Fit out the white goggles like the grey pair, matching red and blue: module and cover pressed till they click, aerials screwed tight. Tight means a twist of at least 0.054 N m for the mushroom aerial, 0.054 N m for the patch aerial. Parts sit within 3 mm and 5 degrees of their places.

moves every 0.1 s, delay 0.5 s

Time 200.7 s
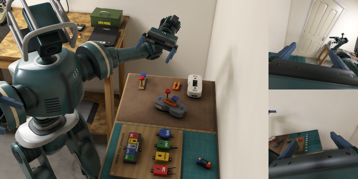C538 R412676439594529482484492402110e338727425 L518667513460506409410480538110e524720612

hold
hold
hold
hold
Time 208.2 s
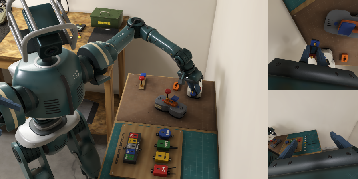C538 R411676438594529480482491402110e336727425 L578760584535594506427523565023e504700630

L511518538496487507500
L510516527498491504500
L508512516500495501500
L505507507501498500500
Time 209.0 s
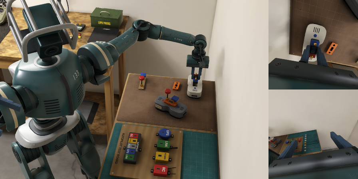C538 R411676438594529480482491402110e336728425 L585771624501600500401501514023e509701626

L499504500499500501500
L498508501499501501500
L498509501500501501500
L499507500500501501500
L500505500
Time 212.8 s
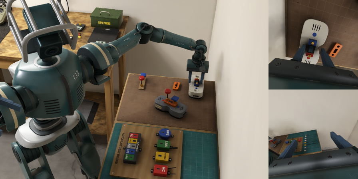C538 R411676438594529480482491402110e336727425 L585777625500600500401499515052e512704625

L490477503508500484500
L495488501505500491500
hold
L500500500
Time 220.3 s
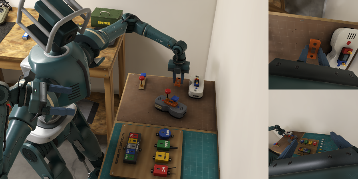C538 R453676461594529519522491403110e390727419 L564781630507600502596494473030e494709662

L509508498499499503500
L504506499500499501500
L502504499
hold
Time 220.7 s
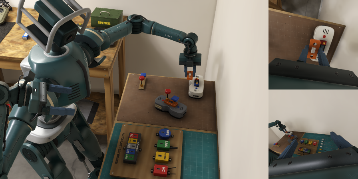C538 R453676461594529519522491403110e390727419 L580768627507600502598494482030e506708653

hold
hold
L503505500500501500500
L507510499
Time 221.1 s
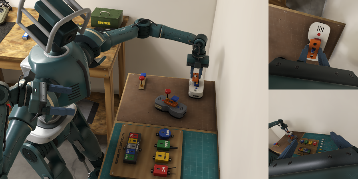C538 R453676461594529519522491403110e389727419 L585770625500600500599500484030e512709645

L506510499500501500500
L503508500
L501505500
L501504500
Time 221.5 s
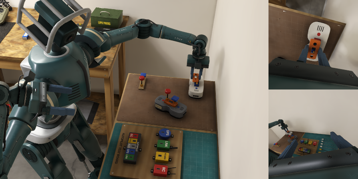C538 R453676461594529519522491403110e389727419 L585771625500600500599500484030e513709645

L500505500
L500506500
L500505500
hold
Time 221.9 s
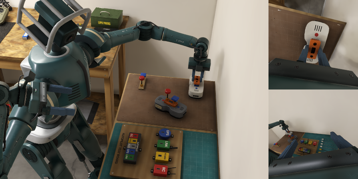C538 R453676461594529519522491403110e389727419 L587775625500600500599500483030e514710643

L500500500
hold
L500500500
L500505500
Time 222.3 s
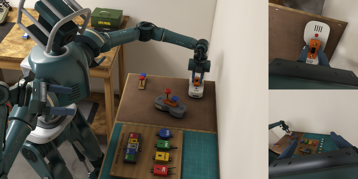C538 R453676461594529519522491403110e389727419 L587777624500600500599500483030e514711642

L500511500
L500515500
L499520500
L499521501
L500519501
L500513501
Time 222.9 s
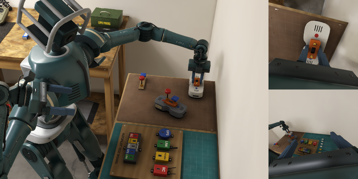C538 R453676461594529519522491403110e389727419 L587778624500600500599500483030e515712642

L500506501
L500501501
L500497500
L499496500
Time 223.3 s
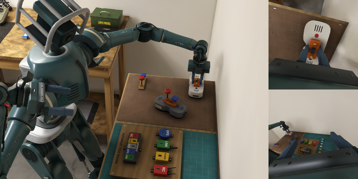C538 R452676460594529519522491403110e390728419 L587778624501600500599499483030e515712642

hold
L500497500
hold
hold
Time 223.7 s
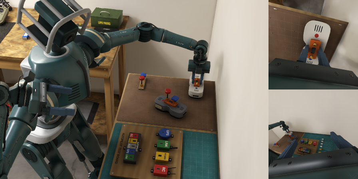C538 R453676461594529519522491403110e389728419 L587778624500600500599500483030e514712642

hold
L496499500
L492499501
L491499502
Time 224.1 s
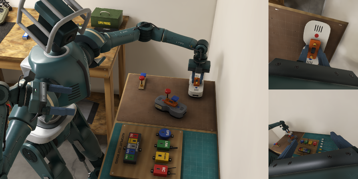C538 R453676461594529519522491403110e389727419 L587778625500600501599500483030e514712642

L491499501
hold
L498499500
hold
hold
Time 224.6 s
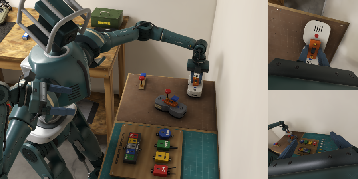C538 R453676461594529519522491403110e389727419 L585777625500600501599500483030e513711644

L500501500
L500503500500500500514
L500503500
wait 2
L500498500500500500504
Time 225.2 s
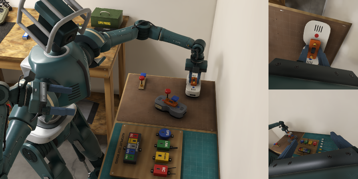C538 R453676461594529519522491403110e389727419 L583777625500600500599500483030e512711646

L499485500
L496472502501500498500
L486472506502500492500
L475481511504500486500
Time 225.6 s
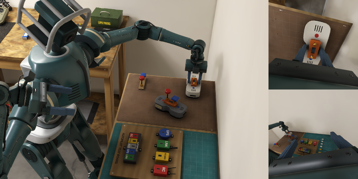C538 R453676461594529519522491403110e389727419 L583778625500600500599500483044e512711646

L469485514505500483500
L464488515506500481500
L458491516507500478500
L450495516507500484500
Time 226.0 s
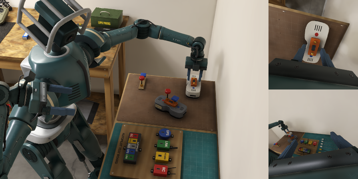C538 R453676461594529519522491403110e389727419 L583772625501600501599499483048e510710648

L443499517505500495500e443499521
L440504517502500506500e449500515
L437508517498500514500e455500509
L436513516494500521500e461499505
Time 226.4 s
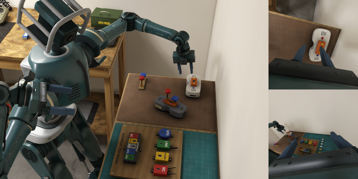C538 R453676461594529519522491403110e389727419 L570765631525597508596477482048e491707664

L436517515490500526500
L447519512490501522500
L461519509493501514500
L478514505496500507500
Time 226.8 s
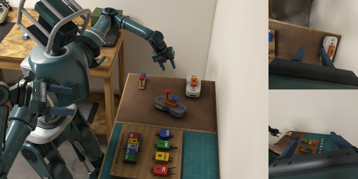C538 R453676461594529519522491403110e389727419 L547765638536592515592467481048e466707674

hold
hold
L500500500
hold
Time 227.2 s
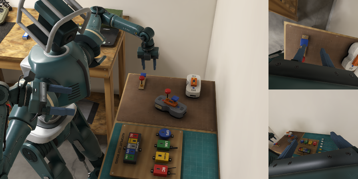C538 R453676461594529519522491403110e390727419 L522771645507600504598494483048e451705675

L500506499500499500500
L499516498500497501500
L499521499e507504500
L500520500500499500500
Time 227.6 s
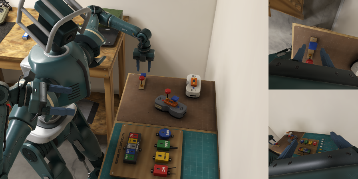C538 R453676461594529519522491403110e390727419 L516775646501600501599499483048e447705675

L500513500
hold
L500501500
L500500500500500500476
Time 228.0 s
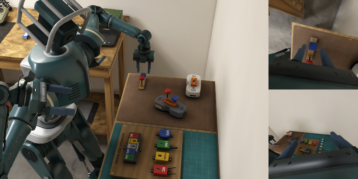C538 R453676461594529519522491403110e390727419 L516778646500600500599500485048e448704675

hold
hold
hold
hold
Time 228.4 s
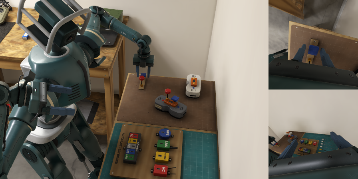C538 R453676461594529519522491403110e389727419 L516784646500600501599500486048e450705675

hold
L500493500500500500493
L502485499500500499504
L510475497502500497500
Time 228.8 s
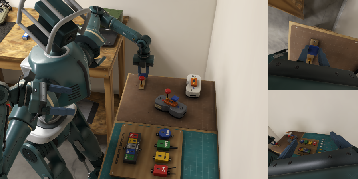C538 R453676461594529519522491403110e389727419 L516784646500600501599500486029e450705675

L522469494505500492500
L537468489509501485500e517503500
L549472485510501479500e524505500
L556477482508501479500e532504499
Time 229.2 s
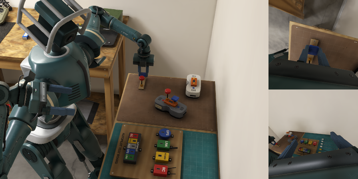C538 R453676461594529519522491403110e389727419 L516782646500600501599500486029e450705675

L557482480504501482500e539503495
L558487478500501488500
L556491478498501495500
L554495478495502505500
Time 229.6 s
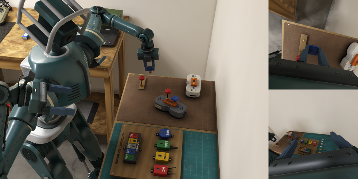C538 R453676461594529519522491403110e389727419 L528769642516598510598485485029e452705675

L550499478493502515500
L544503479493501520500
L539506480494500522500e560498459
L531509484495500518500e548499461
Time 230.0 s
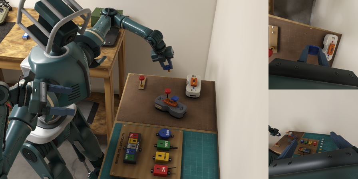C538 R453676461594529519522491403110e389727419 L552762634537592514592465483029e469707673

L524510488497500511500e534501468
L516510494499500505500e520503479
L510506497500500502500e510501488
L505504499
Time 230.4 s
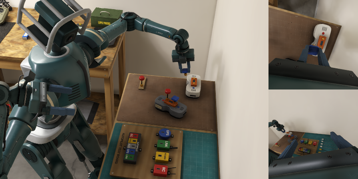C538 R453676461594529519522491403110e389727419 L572762624516599505597485483029e495707662

hold
L500501501
hold
hold
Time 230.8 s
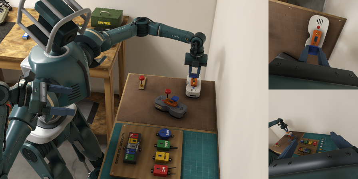C538 R453676461594529519522491403110e389727419 L582765620500600501599500483029e510707648

L500501500
L500503500
L500503501500499500500
L500503501
L500503500
L500503500
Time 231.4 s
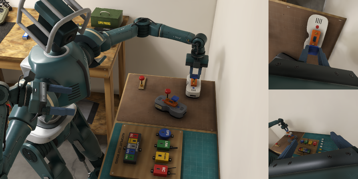C538 R453676461594529519522491403110e389727419 L582766620500600501599500483029e512708646

L500504500
L500506500
L500506500
hold
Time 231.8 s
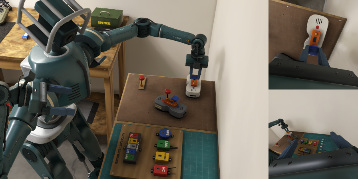C538 R453676461594529519522491403110e389727419 L582767620500600501599500484029e512708646

hold
L500503500500501500500
L500503500500508500500
L501504500500518500500
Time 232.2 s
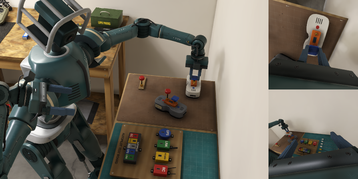C538 R453676461594529519522491403110e389727419 L582769620500600501599500484029e512709646

L501504500500534500500
L501504500500548500500
L501504500500555500500
L501504500500557500500
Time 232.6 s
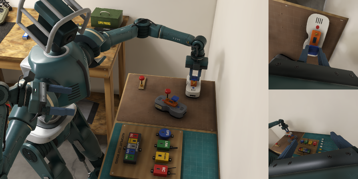C538 R453676461594529519522491403110e390727419 L582769620501600501598500482029e512709646

L501504500500557500500
L501504500500557500500e500499500
L500504500500558500500e499498501
L500504500499558500500e499500501
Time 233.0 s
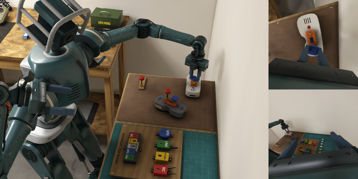C538 R453676461594529519522491403110e390727419 L582769620500600501575501434029e512709646

L500504500499557500500
L501504500500557500500
L501504500500557500500
L500504500500558500500
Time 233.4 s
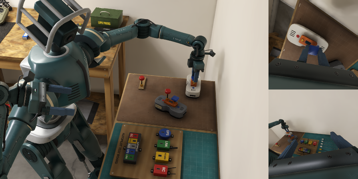C538 R453676461594529519522491403110e390727419 L582769620500600501502501400029e512709646

L500504500500558500500
L501504500500557500500
L501504500500557500500e500498500
L501504501500558500500e500497500
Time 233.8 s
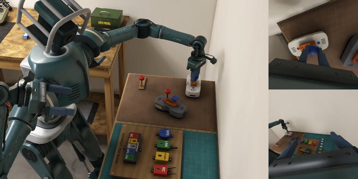C538 R453676461594529519522491403110e389727419 L582769620500600501428501430029e512709646

L501504501500557500500
L501504500500557500500
L501504500500557500500
L501504500500557500500
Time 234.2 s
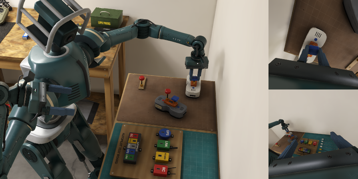C538 R453676461594529519522491403110e389727419 L582770620501600501400500506029e512710646

L501504500500557500500
L501504500500554500500
L501503500500534500500
L501503500500513500500
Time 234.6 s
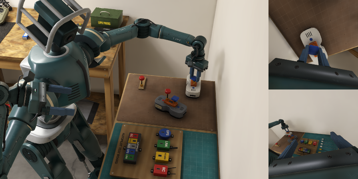C538 R453676461594529519522491403110e390727419 L582770620500600501437500578029e512709646

hold
hold
L500503500500500500516
hold
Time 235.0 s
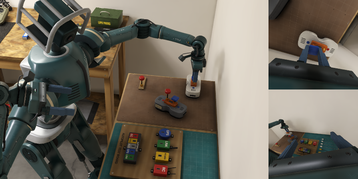C538 R453676461594529519522491403110e390727419 L582770620500600501510499600029e512709646

hold
L501501500
L500500500500499500500
L500498500500492500500
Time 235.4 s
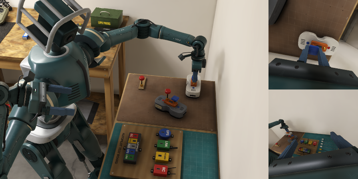C538 R453676461594529519522491403110e390727419 L582770620500600501514499599029e512709646

L500497500500483500500
L500498500500469500500
L500499500500457500500e501496500
L500500500500450500500
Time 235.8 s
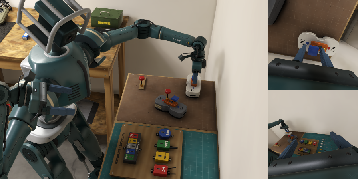C538 R453676461594529519522491403110e390727419 L583770620500600501514499599045e512710646

L500500500500449500500
L500500500500449500500
L500500500500449500500
L500500500500449500500
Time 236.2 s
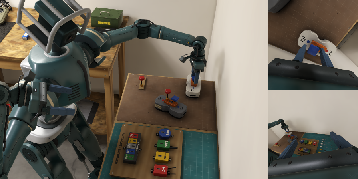C538 R453676461594529519522491403110e389727419 L582770620500600501481499598045e512710646

L500500500500449500500
L500500500500449500500
L500500500500449500500
L500500500500449500500
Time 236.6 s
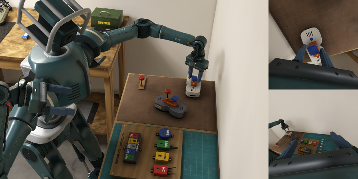C538 R453676461594529519522491403110e389727419 L583770620500600501419500559045e512709646

L500500500500449500500e501497500
L500500500500449500500
L500500500500449500500
L500501500500449500500
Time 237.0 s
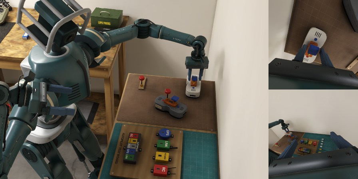C538 R453676461594529519522491403110e389727419 L583770620500600501401500488045e512709646

L500500500500452500500
L500500500500470500500
L500500500500489500500
L500500500500498500500
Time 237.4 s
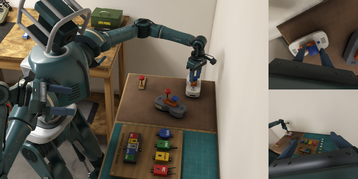C538 R453676461594529519522491403110e389727419 L583770620500600501436501424045e512709646

L500500500500500500479
hold
hold
hold
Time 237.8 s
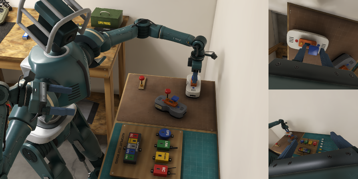C538 R453676461594529519522491403110e389727419 L582770620500600501485501401045e512709646

hold
hold
L500501500500501500493
L500502500500508500504
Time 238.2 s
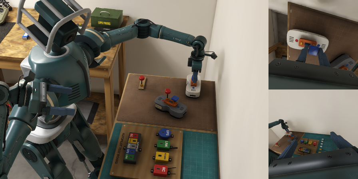C538 R453676461594529519522491403110e389727419 L582770620500600501485501401030e512709646

L500503500500517500500
L500504500500531500500
L500504500500544500500
L500504500500551500500
L500504500500552500500
L500504500500552500500e501497500
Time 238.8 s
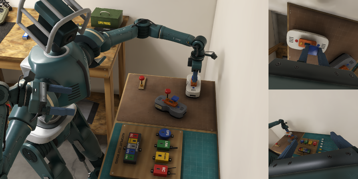C538 R453676461594529519522491403110e389727419 L582770620500600501481501402029e512709646

L500503500500552500500
L500503500500552500500
L500503500500552500500
L500503500500552500500
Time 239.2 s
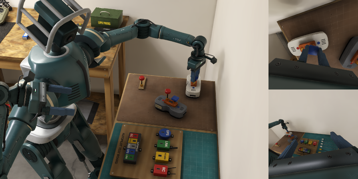C538 R453676461594529519522491403110e389727419 L582770620500600501431501427029e512709646

L500503500500552500500
L500503500500552500500
L500503500500552500500
L500503500499552500500
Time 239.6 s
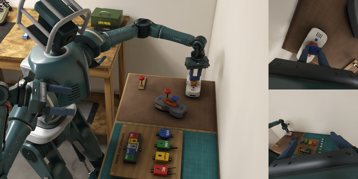C538 R453676461594529519522491403110e389727419 L582770620500600501400500494029e512709646

L500503500499552500500
L500503500500551500500
L500503500500548500500e501497500
L500503500499531500500
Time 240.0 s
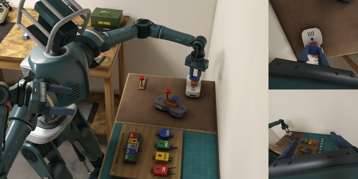C538 R453676461594529519522491403110e389727419 L582770620500600501423499564029e512709646

L500503500499512500500
hold
hold
L500503500499500500516
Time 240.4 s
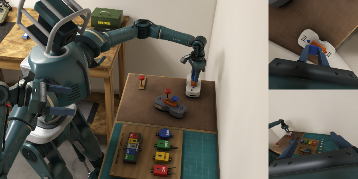C538 R453676461594529519522491403110e389727419 L582770620500600501487499599029e512710646

hold
hold
hold
L500499500500499500500
